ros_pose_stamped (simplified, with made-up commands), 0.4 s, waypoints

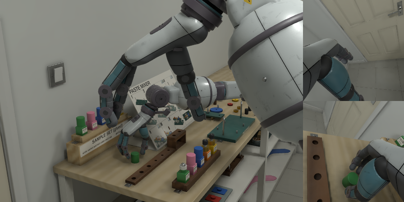R 814 -429 44, 0 0 -100, 92 40 0, 45, tips 21 25 153, 33 91 155, 9 91 154. L 699 398 517, 0 0 -100, -100 0 0, 119, tips 21 14 152, 30 -130 154, 6 -130 154. Base. Camera 681 991 733, 4 -95 -31, -100 -3 -3
right_pose: {position: {x: 0.8139, y: -0.4294, z: 0.0437}, orientation: {x: 0.549, y: 0.835, z: -0.001, w: 0.001}}
right_gripper: {position: 0.0451}
right_thumb: {thumb_x: 0.0215, thumb_y: 0.0253, thumb_z: 0.1531}
right_index: {index_x: 0.0334, index_y: 0.0907, index_z: 0.1546}
right_middle: {middle_x: 0.0087, middle_y: 0.0908, middle_z: 0.1542}
left_pose: {position: {x: 0.6989, y: 0.3976, z: 0.5174}, orientation: {x: 0.707, y: -0.707, z: 0.000, w: 0.001}}
left_gripper: {position: 0.1190}
left_thumb: {thumb_x: 0.0215, thumb_y: 0.0137, thumb_z: 0.1519}
left_index: {index_x: 0.0299, index_y: -0.1296, index_z: 0.1536}
left_middle: {middle_x: 0.0058, middle_y: -0.1301, middle_z: 0.1545}
base: {forward: 0.0000, left: 0.0000, turn_left: 0.000}

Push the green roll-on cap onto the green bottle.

right_pose: {position: {x: 0.8146, y: -0.4292, z: 0.0353}, orientation: {x: 0.547, y: 0.837, z: -0.001, w: 0.001}}
right_gripper: {position: 0.0309}
right_thumb: {thumb_x: 0.0216, thumb_y: 0.0329, thumb_z: 0.1531}
right_index: {index_x: 0.0334, index_y: 0.0819, index_z: 0.1547}
right_middle: {middle_x: 0.0086, middle_y: 0.0838, middle_z: 0.1542}
left_pose: {position: {x: 0.6984, y: 0.3974, z: 0.5180}, orientation: {x: 0.707, y: -0.707, z: 0.000, w: 0.000}}
base: {forward: -0.0007, left: 0.0000, turn_left: 0.000}
